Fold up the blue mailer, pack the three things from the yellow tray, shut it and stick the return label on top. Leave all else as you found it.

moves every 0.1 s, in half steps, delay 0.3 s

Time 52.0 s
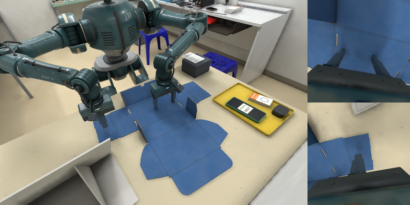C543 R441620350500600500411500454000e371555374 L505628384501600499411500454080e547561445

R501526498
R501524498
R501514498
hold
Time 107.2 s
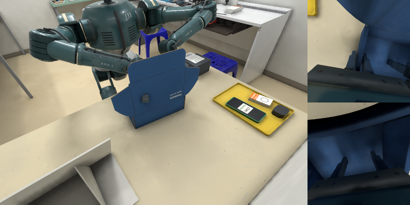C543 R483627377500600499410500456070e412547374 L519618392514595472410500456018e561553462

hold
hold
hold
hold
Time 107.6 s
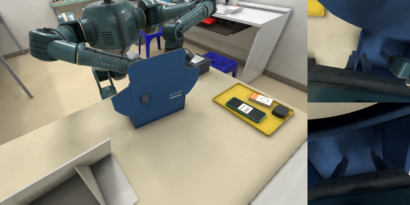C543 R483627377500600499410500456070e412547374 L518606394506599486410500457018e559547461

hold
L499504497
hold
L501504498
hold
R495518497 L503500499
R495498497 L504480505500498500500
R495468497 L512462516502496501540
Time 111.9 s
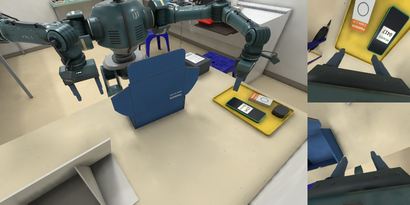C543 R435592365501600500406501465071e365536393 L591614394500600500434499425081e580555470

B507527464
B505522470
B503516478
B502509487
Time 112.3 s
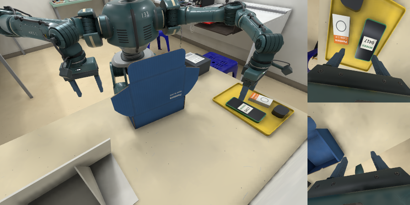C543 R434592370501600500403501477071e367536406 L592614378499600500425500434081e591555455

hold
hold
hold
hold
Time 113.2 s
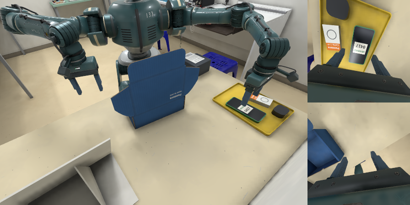C543 R433592372501600500402501483071e369536414 L591614371499600500421499439081e596555446

L500542498500500498500
L500532500
L500518500
hold
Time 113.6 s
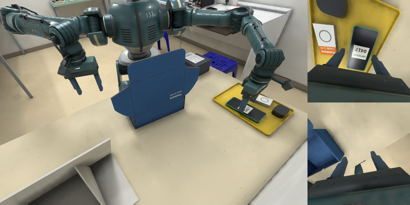C543 R433592372501600500402501483071e369536414 L591624371499600500422500438081e596559446

hold
L500504500502500500492
hold
L502506502500500500492
L502506502500500500492
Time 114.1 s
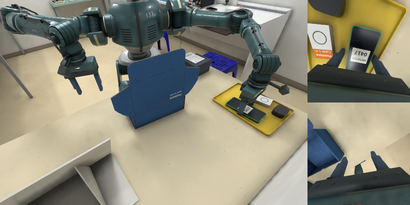C543 R433592372501600500402501482071e369536414 L591627371500600500422500438081e595561445

hold
L500504502502500500492
hold
L500504502500500500492
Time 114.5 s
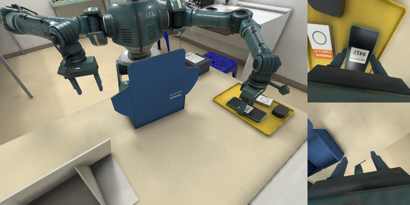C543 R433592372501600500402501483071e369536414 L591627371500600500422500438070e595561445

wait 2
L500478500
L497448504
L485418524500510500500e513462527
L471406549500524500500e522456545
L458414572500534500500
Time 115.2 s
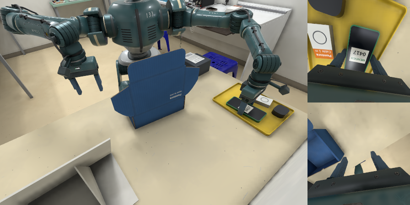C543 R433592372501600500402501483071e369536414 L591626371500600500422500438070e595561445

L449428588502542502500
L444436595502546502500
L442438595502546500500
L431442587502546500500
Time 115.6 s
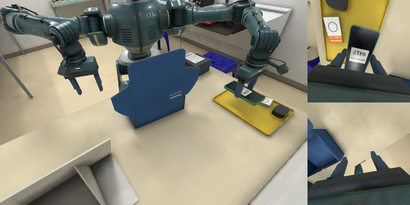C543 R433592372501600500402501483071e369536414 L585608380501600499413500451070e600553455

L417448576502548500500e504480525
L400460555502550500500
L384472535502548500500
L376480522502546502500
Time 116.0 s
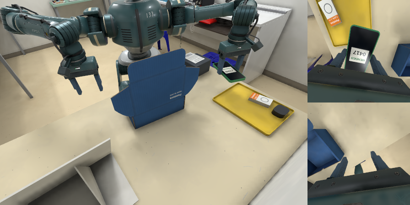C543 R433592372501600500402501483071e369536414 L572595400500600499401500483070e605552468

L375484518502546502500
L373486515500546502500e453460424
L374490509500548502500
L380502488500550502500
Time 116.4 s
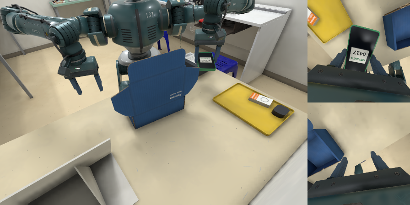C543 R433592372501600500402501483071e369536414 L548588409501600500402501519070e601546461

L385518462502550502500
L396534438502548502500
L408544424500546500500e415512419
L413548419498546502500
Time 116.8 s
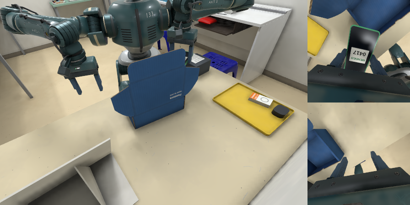C543 R433592372501600500402501483071e369536414 L522587411501600500415501552070e589539443

L417546420498544502500
L431540434498536502500
L452528452498526502500
L474514473500514502500
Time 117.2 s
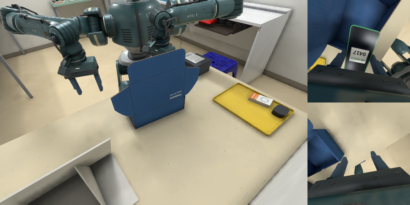C543 R433592372501600500402501483071e369536414 L501595396500600501439500579070e570541425

L492504490500504500500
hold
hold
L496540497
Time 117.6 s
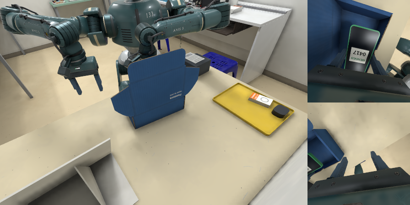C543 R433592372501600500402501483071e369536414 L490602385500600500456500590070e558546417

L495582495e496536491
L496598497e496542491
L498590500e499540494
L500570502
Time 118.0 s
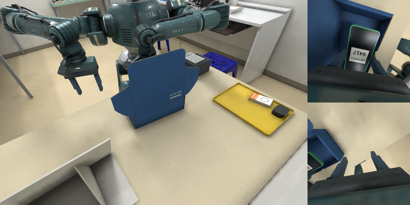C543 R433592372501600500402501483071e369536414 L490605385500600500456500590070e558548417

L500546500
L500528500
L500518500
L500510500
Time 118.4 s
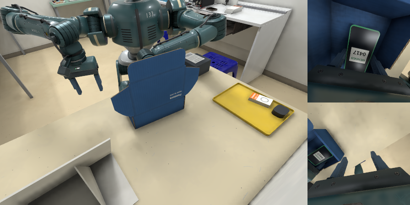C543 R433592372501600500402501483071e369536414 L489624384500600500456500590070e557557415

hold
hold
L500512500502500500510
L500512500502500500509
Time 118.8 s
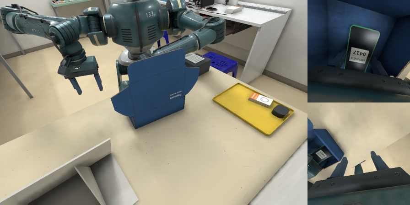C543 R433592372501600500402501483071e369536414 L489628384500600500456501590070e556559415

hold
hold
L502498498
L502472498
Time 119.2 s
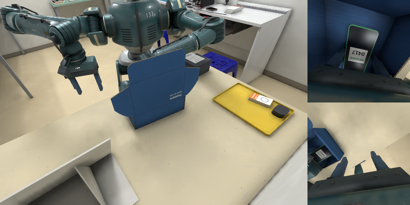C543 R433592372501600500402501483071e369536414 L489628385500600500456501590078e556559415

L502432498
L502396500e506446509
L516392513500494502500e523440518
L543404530498484502500
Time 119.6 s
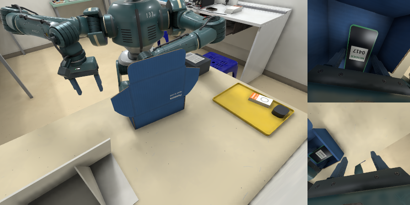C543 R433592372501600500402501483071e369536414 L489624384500600500455500590079e556558415

L570432550497474504492
L586462563497466504500
L595480568497462504492
L599484571497462504500e598494587
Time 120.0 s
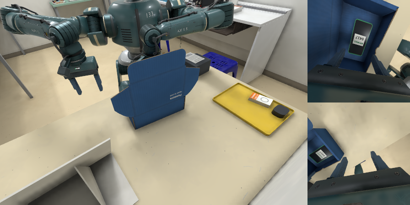C543 R433592372501600500402501483071e369536414 L496602389499600498448501586079e562546419

L602488562497460504500e594500599
L610492543497458504500e586512605
L615498515497458504500e571522601
L615506483495460503500
